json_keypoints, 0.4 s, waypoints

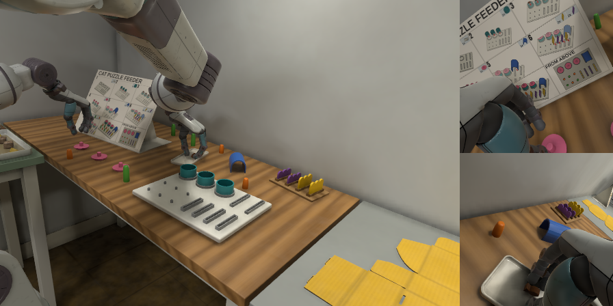R 737 102 25, 0 -1 -100, 17 -98 1, 21, tips 21 37 153, 33 79 155, 9 79 154. L 534 494 80, 1 0 -100, -100 -8 -1, 22, tips 21 -37 153, 34 -79 155, 9 -80 155. Base. Camera -222 -571 473, 83 44 -35, 49 -87 8
{"right": {"points": [736.3, 103.4, 144.8, 733.0, 122.8, 24.7, 740.2, 82.0, 25.0], "thumb": [21.0, 37.1, 153.3], "index": [33.5, 78.8, 154.6], "middle": [9.0, 79.1, 154.3]}, "left": {"points": [533.5, 493.3, 200.5, 513.4, 492.1, 80.3, 555.0, 495.6, 80.6], "thumb": [21.1, -37.3, 152.8], "index": [34.0, -79.4, 154.6], "middle": [8.7, -79.5, 154.7]}, "base": [0.0, 0.0, 0.000]}

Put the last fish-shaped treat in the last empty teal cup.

{"right": {"points": [737.9, 105.0, 143.8, 735.2, 118.1, 23.5, 741.1, 86.6, 24.2], "thumb": [21.2, 42.1, 153.3], "index": [33.5, 73.6, 154.7], "middle": [9.0, 74.1, 154.3]}, "left": {"points": [533.4, 493.4, 200.6, 513.3, 492.1, 80.4, 554.8, 495.6, 80.7], "thumb": [21.5, -37.8, 153.1], "index": [34.1, -79.5, 154.6], "middle": [8.6, -79.7, 154.8]}, "base": [-0.1, 0.0, 0.000]}
